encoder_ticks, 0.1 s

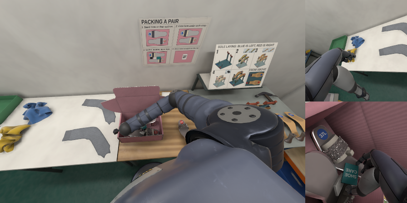R joints 50 22 -99 94 25 -107 103, 411 -160 64, -26 -38 -89, 86 -50 -3, 43, tips 15 7 124, 15 86 126, 7 44 74, -10 40 65, -21 39 59. L joints -10 75 45 122 80 -93 21, 404 440 481, 0 0 -100, -100 0 0, 96, tips 15 12 123, 21 -106 124, 4 -106 125, -13 -107 122, -28 -104 102. Torso joints 861. Base. Head -34 53. Camera 112 -42 764, 50 -34 -80, -56 -83 0
2621,2297,919,3117,2333,827,3217,43,15,7,124,15,86,126,7,44,74,-10,40,65,-21,39,59,1939,2898,2560,3439,2956,986,2286,96,15,12,123,21,-106,124,4,-106,125,-13,-107,122,-28,-104,102,861,0,0,2048,1658,2649

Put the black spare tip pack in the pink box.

2649,2323,933,3187,2357,781,3216,42,15,8,124,15,85,126,7,44,74,-10,40,65,-21,39,60,1938,2897,2561,3440,2955,985,2286,96,15,12,123,21,-106,124,4,-106,125,-13,-107,122,-28,-104,102,862,0,0,2048,1659,2648
